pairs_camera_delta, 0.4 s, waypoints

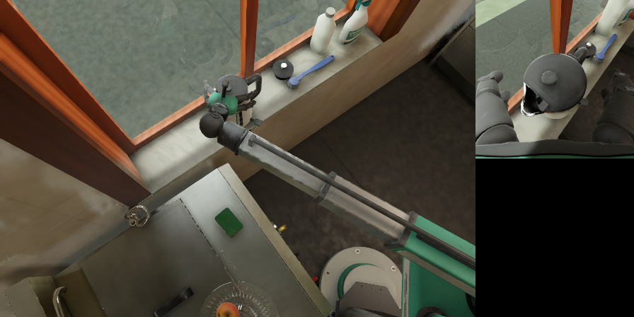R -27 -228 1177, 19 -54 82, 97 22 -8, 126, tips 18 -86 139, 18 86 139, -18 87 139, -18 -86 139. Camera 1294, -1 -30 -95

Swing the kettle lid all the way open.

position x=+0 y=-1 z=-3 rotation rx=+0.4 ry=-0.4 rz=-0.3 thumb thumb_x=+0 thumb_y=-1 thumb_z=+0 index index_x=+0 index_y=+0 index_z=+0 middle middle_x=+0 middle_y=+0 middle_z=+1 ring ring_x=+0 ring_y=+0 ring_z=+0
